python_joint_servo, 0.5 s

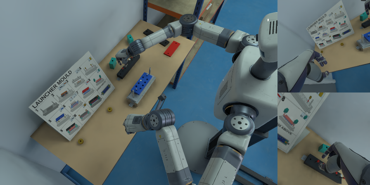R joints 83 20 -90 72 50 -70 70, 710 -88 102, -1 0 -100, 99 -17 -1, 8, tips 15 30 125, 15 63 126, 7 44 74, -10 40 66, -21 39 60. L joints 74 81 -57 133 69 -84 55, 450 319 243, -1 0 -100, -100 -9 1, 23, tips 14 -28 125, 24 -65 125, 6 -66 126, -10 -40 66, -22 -39 60. Torso joints 666. Base. Camera 324 591 1045, 19 -48 -86, -93 -37 0
right.servo_j([1.447, 0.354, -1.576, 1.257, 0.880, -1.218, 1.214])
right.gripper.move(0.008)
right.move_thumb(0.015, 0.030, 0.125)
right.move_index(0.015, 0.063, 0.126)
right.move_middle(0.007, 0.044, 0.074)
right.move_ring(-0.010, 0.040, 0.066)
right.move_little(-0.021, 0.039, 0.060)
left.servo_j([1.288, 1.409, -0.992, 2.316, 1.213, -1.461, 0.964])
left.gripper.move(0.023)
left.move_thumb(0.014, -0.028, 0.125)
left.move_index(0.024, -0.065, 0.125)
left.move_middle(0.006, -0.066, 0.126)
left.move_ring(-0.010, -0.040, 0.066)
left.move_little(-0.022, -0.039, 0.060)
torso.move(0.666)
base.move(0.000, 0.000, 0.000)

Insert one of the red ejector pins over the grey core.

right.servo_j([1.433, 0.349, -1.579, 1.238, 0.866, -1.197, 1.212])
right.move_index(0.015, 0.064, 0.126)
right.move_middle(0.007, 0.044, 0.073)
left.servo_j([1.288, 1.409, -0.992, 2.315, 1.213, -1.460, 0.964])
left.move_thumb(0.015, -0.027, 0.124)
left.move_middle(0.006, -0.066, 0.125)
left.move_little(-0.021, -0.039, 0.059)
